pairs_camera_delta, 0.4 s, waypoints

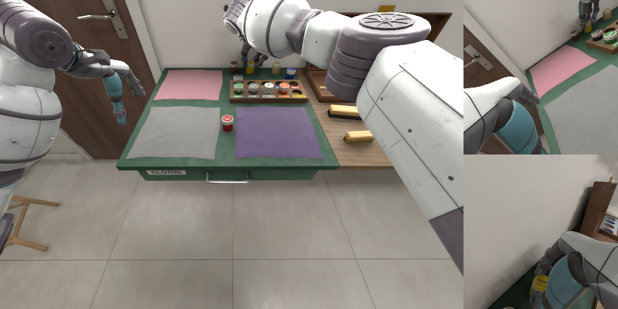R 92 -433 805, -14 34 93, 92 -30 24, 29, tips 22 29 153, 30 78 154, 6 80 155. L -312 -155 530, 0 62 79, -2 79 -62, 119, tips 21 13 152, 30 -130 154, 6 -130 154. Base. Camera 1218, 0 -62 -79

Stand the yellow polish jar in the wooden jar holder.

R: position x=+1 y=-27 z=-37 grip=-14 thumb thumb_x=+1 thumb_y=+13 thumb_z=-3 index index_x=+0 index_y=-8 index_z=-2 middle middle_x=+0 middle_y=-5 middle_z=-2 | L: position x=+0 y=+0 z=+0 | base forward=+0 left=+0 turn_left=+0.0
